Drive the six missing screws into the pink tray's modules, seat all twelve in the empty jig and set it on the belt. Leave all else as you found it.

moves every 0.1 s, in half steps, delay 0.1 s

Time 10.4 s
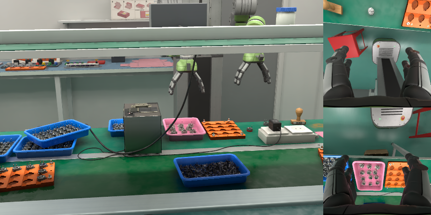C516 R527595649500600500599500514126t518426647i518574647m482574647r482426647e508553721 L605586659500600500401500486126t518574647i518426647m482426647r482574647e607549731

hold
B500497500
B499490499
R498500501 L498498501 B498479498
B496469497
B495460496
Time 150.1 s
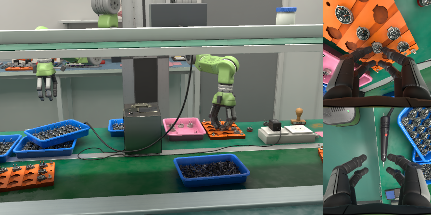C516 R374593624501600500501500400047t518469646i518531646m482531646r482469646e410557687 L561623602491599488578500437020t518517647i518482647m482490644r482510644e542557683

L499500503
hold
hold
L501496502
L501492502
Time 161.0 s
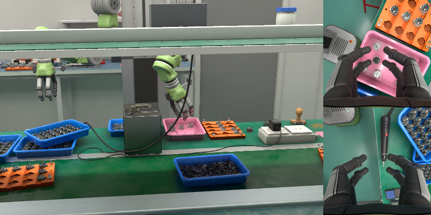C516 R374593625502600500501500400047t518469646i518531646m482531646r482469646e410557687 L523615621537591518545500410027t518522647i518478647m482479647r482521647e518551684

L501512502500502500500
hold
L502500504
hold
hold
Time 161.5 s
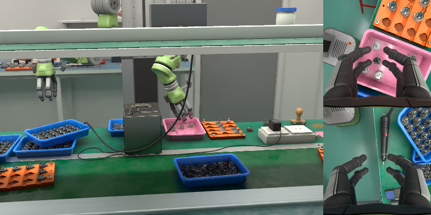C516 R374593624501600500501500400047t518469646i518531646m482531646r482469646e410557687 L523617621537591517542500409027t518522647i518478647m482479647r482521647e518552686

hold
hold
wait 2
L503514501
L502528499
L502530499
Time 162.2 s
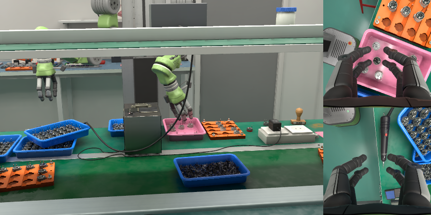C516 R374593624501600500501500400047t518469646i518531646m482531646r482469646e410557687 L523619621537591517542500409027t518522647i518478647m482479647r482521647e518553685

L500526500t500496500i500503500m500504500r500497500
L501516502t500494500i500505500m500506500r500495500
L502506504t500494500i500505500r500495500
Lt500496500i500505500m500501500r500499500
Lt500498499i500503499m500505498r500496499
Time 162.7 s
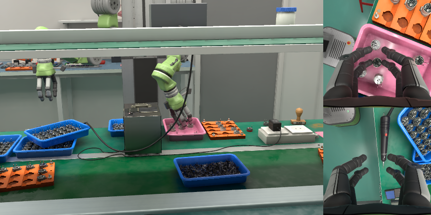C516 R374593624501600500501500400047t518469646i518531646m482531646r482469646e410557687 L523625621537591517542500409018t518516647i518482647m482482647r482519647e517555685

Lt500495497i500507497m500510496r500491496
L503502501r500490496
hold
L501496502t500499500
L501480502
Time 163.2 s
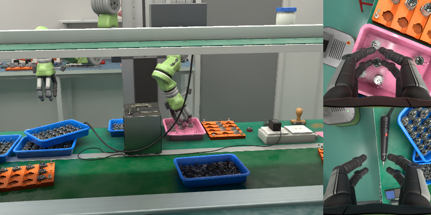C516 R374593624502600500501500400047t518469646i518531646m482531646r482469646e410557687 L523625621537591517542500409005t518511644i518489644m482483647r482519646e517555685

L503462501500502500500
L514450496500512500500
L527450487500524500500
L549468473500548500500
L572488459500572500500
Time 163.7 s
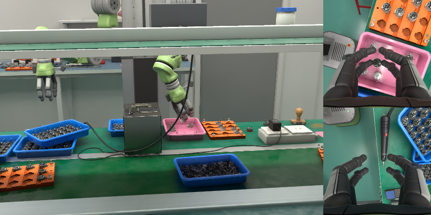C516 R374593624502600500501500400047t518469646i518531646m482531646r482469646e410557687 L526615619538591514533500406005t518510645i518490644m482483647r482519646e518552686

L588498450500590500500
L595500443498600501500
L595500443498602501500e538508528
L593500443497602499500e539502516
L586498447497596499500e540500503
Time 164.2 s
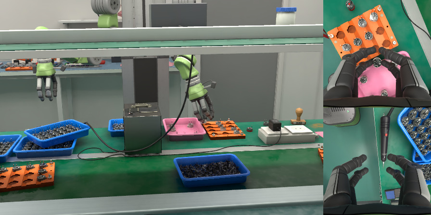C516 R374593625502600500501500400047t518469646i518531646m482531646r482469646e410557687 L549614604535592482452501412005t518510645i518490644m482483647r482519646e527554693

L576500455497586499500e541498489
L556512468496562500500e533498486
L535526481496538502500e522500486
L517532493498518501500
L504528498
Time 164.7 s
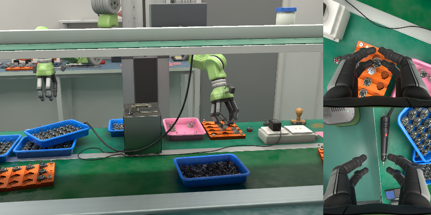C516 R375593624501600500501500400047t518469646i518531646m482531646r482469646e410557687 L566617593516592463408500461005t518510645i518490644m482483647r482519646e536554691

L499516503
hold
hold
hold
hold
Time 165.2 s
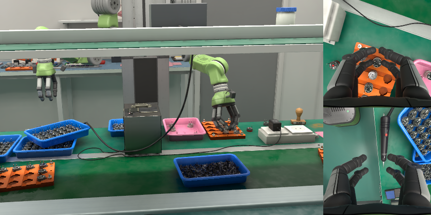C516 R374593625501600500501500400047t518469646i518531646m482531646r482469646e410557687 L566621593515591462407500463005t518510645i518490644m482483647r482519646e537555691

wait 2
L500498500501502497500
L499498498501504497500
L499500498
L501502502
L501502502
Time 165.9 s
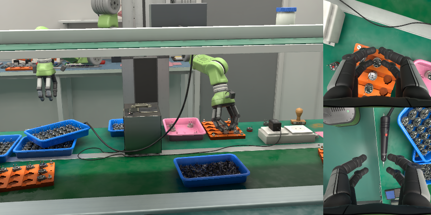C516 R374593624501600500501500400047t518469646i518531646m482531646r482469646e410557687 L566621592515591462406501465005t518510645i518490644m482483647r482519646e537555690

L501502502
L501502502
L501502502
L501502502
hold
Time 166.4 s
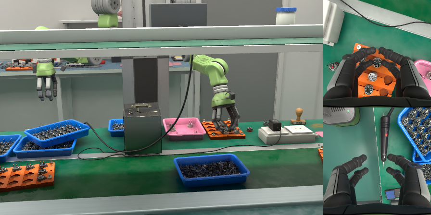C516 R374593624501600500501500400047t518469646i518531646m482531646r482469646e410557687 L566622592515591462406501465005t518510645i518490644m482483647r482519646e537555690

L499500503
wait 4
L502500504
Lt500503500i500497501m500506498r500494498
Lt500507501i500492502m500500499r500499499
Lt500510502i500489503m500496500r500502500
L501498502t500508502m500496500r500503500
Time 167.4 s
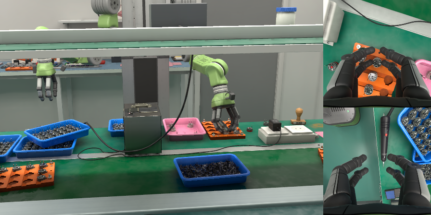C516 R374593624501600500501500400047t518469646i518531646m482531646r482469646e410557687 L566622592515591462406501465013t518515645i518486645m482482646r482519646e537555690

hold
hold
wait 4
L499498503
L499494503
L501480502
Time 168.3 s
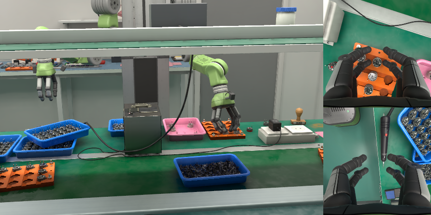C516 R374593624501600500501500400047t518469646i518531646m482531646r482469646e410557687 L566622592515591462406501465026t518521647i518479647m482478647r482522646e536555690

L501464502500498500500
L502460504502492499500
L502466504502484499500
L502480506500470500500
L504492509501454502500
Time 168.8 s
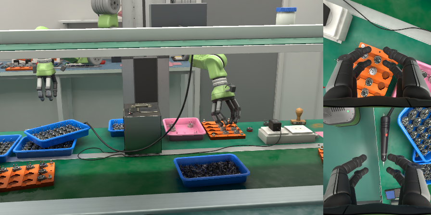C516 R374593625501600500501500400047t518469646i518531646m482531646r482469646e410557687 L566614593519591464410502456026t518521647i518479647m482478647r482522646e536553690

L505498511503438503500
L504500516503424503500
L504500520503412503500
L504498520502406504500
L503498523502402504500
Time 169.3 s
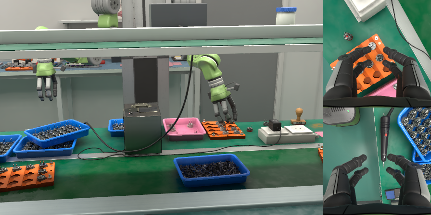C516 R374593624501600500501500400047t518469646i518531646m482531646r482469646e410557687 L568614597534593486459501409026t518521647i518479647m482478647r482522646e534551684

L501500523500402504500
L499500524500402504500
L497498525500402504500
L497498523497402503500
L495500524497404503500
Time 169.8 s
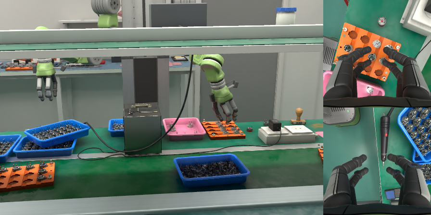C516 R374593624501600500501500400047t518469646i518531646m482531646r482469646e410557687 L567614604529594517549500413026t518521647i518479647m482478647r482522646e536545670

L494498522497408503500
L493498520497414503500
L494498516496428502500
L494498511498442501500
L498502510498458501500
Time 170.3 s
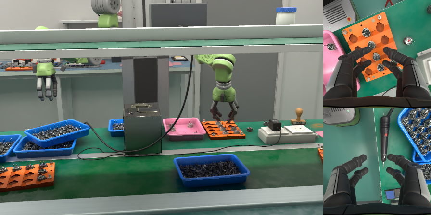C516 R374593624501600500501500400047t518469646i518531646m482531646r482469646e410557687 L565614609508595529596500474026t518521647i518479647m482478647r482522646e541543666

L499504507498474501500
L498506505500488500500
L499508503500496500500
L501506502
hold
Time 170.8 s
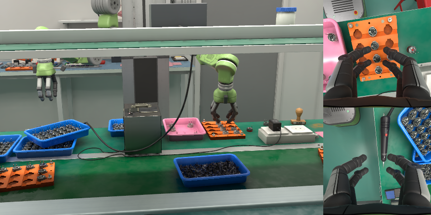C516 R374593624501600500501500400047t518469646i518531646m482531646r482469646e410557687 L564616610503596529600500491026t518521647i518479647m482478647r482522646e543545666

hold
hold
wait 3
L502512504
L502524506
L502526506
